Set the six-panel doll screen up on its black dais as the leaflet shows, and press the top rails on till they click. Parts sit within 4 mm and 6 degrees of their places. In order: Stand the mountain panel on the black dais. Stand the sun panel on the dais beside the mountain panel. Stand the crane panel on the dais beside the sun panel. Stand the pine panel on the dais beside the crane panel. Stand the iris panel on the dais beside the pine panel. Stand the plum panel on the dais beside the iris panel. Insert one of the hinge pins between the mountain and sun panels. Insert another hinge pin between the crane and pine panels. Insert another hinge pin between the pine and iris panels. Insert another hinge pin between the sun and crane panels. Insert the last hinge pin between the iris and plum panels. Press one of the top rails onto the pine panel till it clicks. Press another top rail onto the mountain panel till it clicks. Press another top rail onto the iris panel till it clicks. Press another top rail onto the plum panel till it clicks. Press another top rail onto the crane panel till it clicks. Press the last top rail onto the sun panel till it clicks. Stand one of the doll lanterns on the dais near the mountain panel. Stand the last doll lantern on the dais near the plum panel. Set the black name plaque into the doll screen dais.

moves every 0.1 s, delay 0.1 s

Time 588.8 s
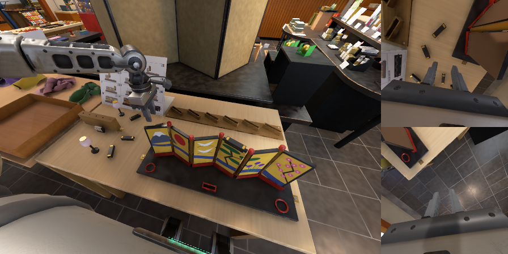C548 R628565286500600500565500576025e629519215 L456592345501600500486500401034e398522303 E516548

L458514501500494500500
L460514500500494501500
L460516500500495501500
L460524500500497500500
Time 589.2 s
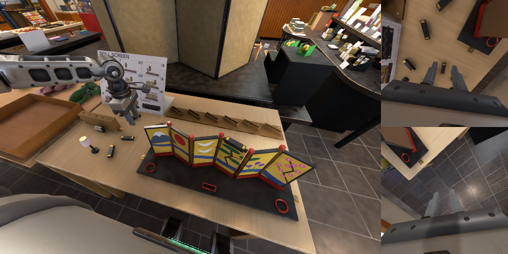C548 R628565286500600500565500576025e629519215 L438599345500600500494500400034e389527294 E516548

L461531500
L472534499
L484533500
L494526500e503503505
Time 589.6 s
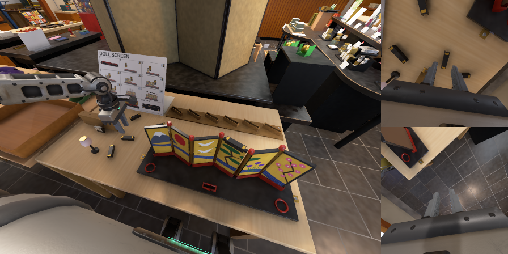C548 R628565286500600500565500576025e629519215 L425613345501600500496500400034e386531290 E516548

L499518500e503501506
L501510500e503501504
L501505500e501500503
L500502500
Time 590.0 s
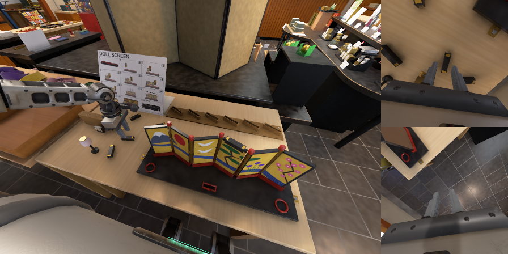C548 R628565286500600500565500576025e629519215 L425618345500600500495500400034e388531292 E516548

hold
L500500500
hold
L500501500
L499506499
L498511498499499500500
